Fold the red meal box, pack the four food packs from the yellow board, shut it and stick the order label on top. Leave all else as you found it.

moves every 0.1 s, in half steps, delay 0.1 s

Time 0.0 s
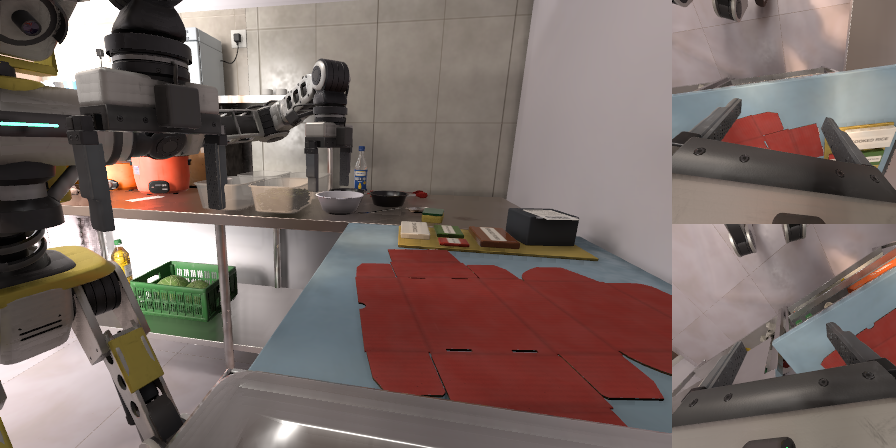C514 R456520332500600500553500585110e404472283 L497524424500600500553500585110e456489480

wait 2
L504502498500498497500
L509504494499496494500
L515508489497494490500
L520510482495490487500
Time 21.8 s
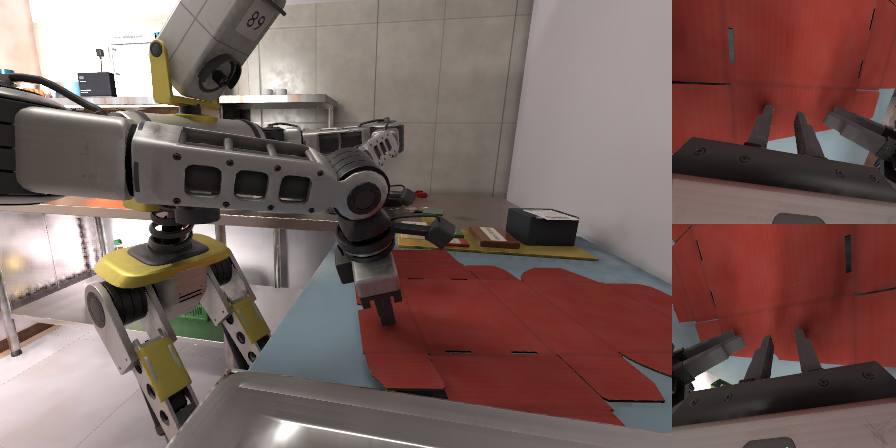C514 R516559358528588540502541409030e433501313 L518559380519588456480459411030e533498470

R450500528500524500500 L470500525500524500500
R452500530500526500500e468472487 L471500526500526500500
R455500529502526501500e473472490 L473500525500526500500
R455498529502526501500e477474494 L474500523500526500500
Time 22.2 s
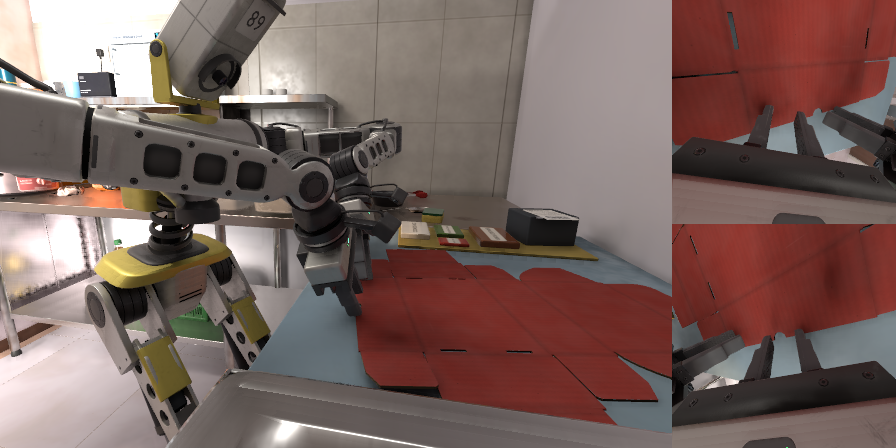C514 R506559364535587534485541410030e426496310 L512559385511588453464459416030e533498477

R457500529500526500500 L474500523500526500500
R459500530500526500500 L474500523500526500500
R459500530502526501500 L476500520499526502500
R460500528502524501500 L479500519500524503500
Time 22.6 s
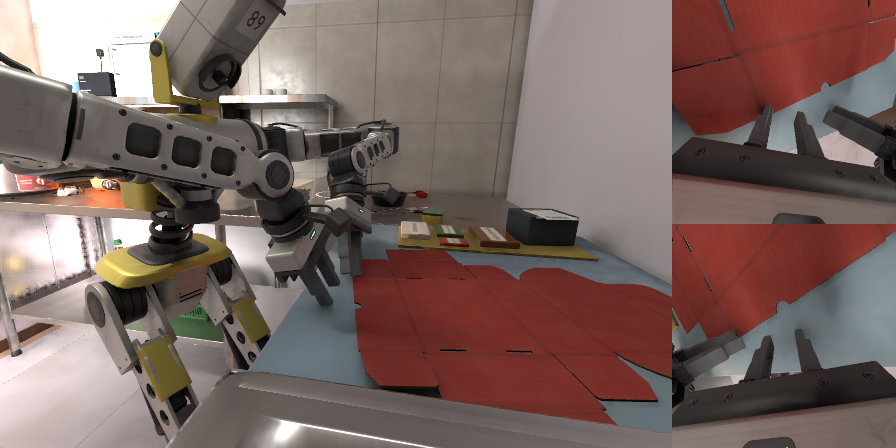C514 R496559371541587527467541415030e423492309 L506559390501587451448459425030e532498483

R469500522499520502500 L484500516502520501500
R478500517499516502500 L487500511500514500500
R489500509
L497502500500502500500
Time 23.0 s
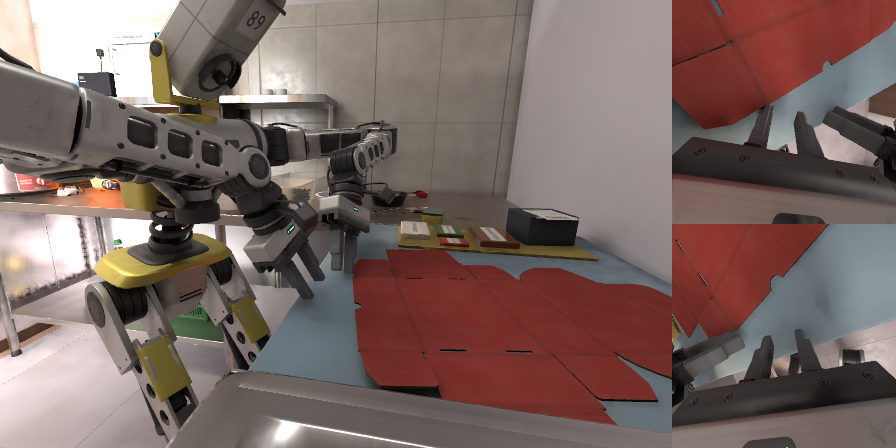C514 R491559375543588521458541419030e423491309 L503559392495587452440459431030e531498485

L500500500
L500500500
R500492500500500500505 L502492501500500500506
R499450494e483468500 L505450503e495468511
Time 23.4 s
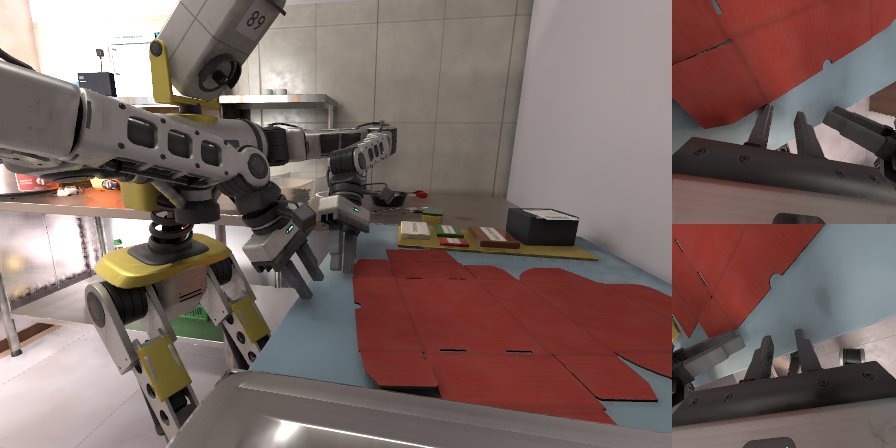C514 R491558375543588522458541419034e423491309 L503558393495587452440459432035e531498486

R499406484500500500511e464448499 L513406507501500498510
R503396468497502500500e460450501 L530394507504498498500
R516412450495502504514 L554410504507498497513
R533446423490502507500 L586446497512498494500
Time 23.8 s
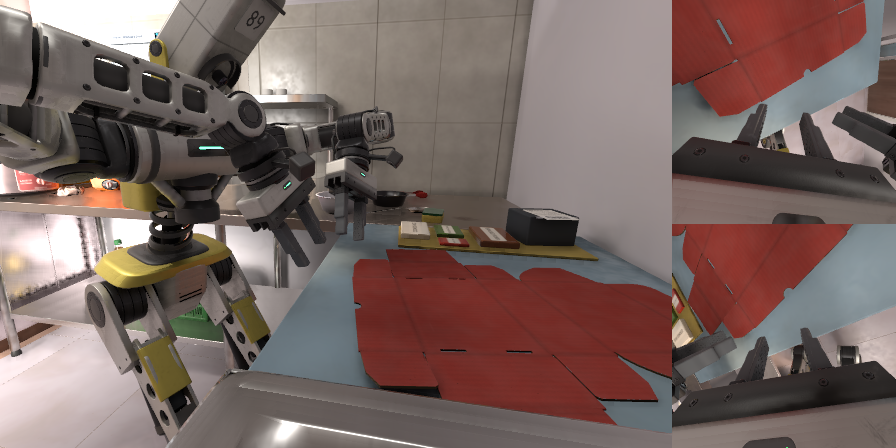C514 R492538368543588519457539419059e416481309 L510538394497589454440462430058e529488489

R547478400485504511510 L610478495514496490510
R552496392485506511500 L619498489515494489500
R554504394485506511500 L620506487515494489500
R557518396482506512500e540500513 L618518483517494487500
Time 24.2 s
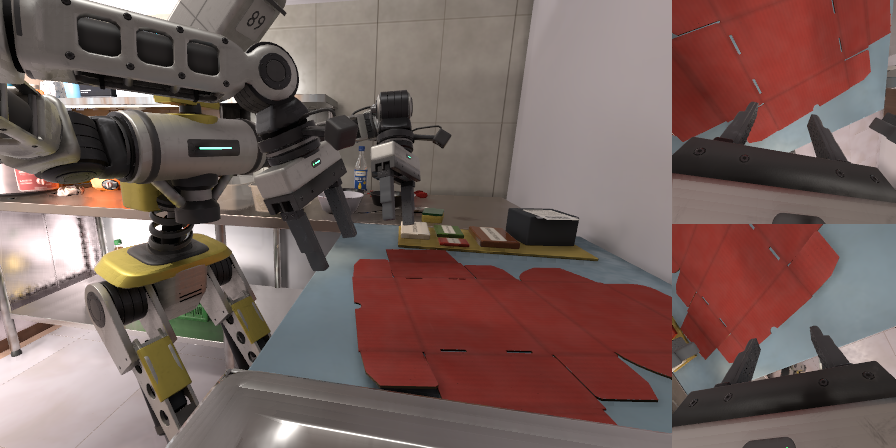C514 R503535345536593508451526417069e418481310 L535535392505593464440474424068e530487483

R560530398482506512500 L617530480517494487500
R563536402483506510500 L616538479517494487500e506502433
R558544409483506510500 L607544478517494487500
R541558436488504506500 L575556485511496491500
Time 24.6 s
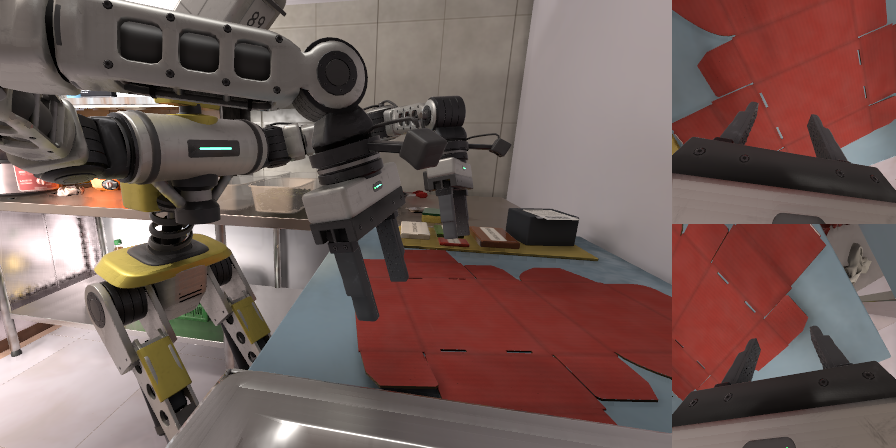C514 R516543324527596495446511417069e430484314 L560543387514596477442489420068e532489469

R522566466493502503500 L539566493505498493500
R508544489 L515544496
R503516500 L504516498
R500502500498500499500
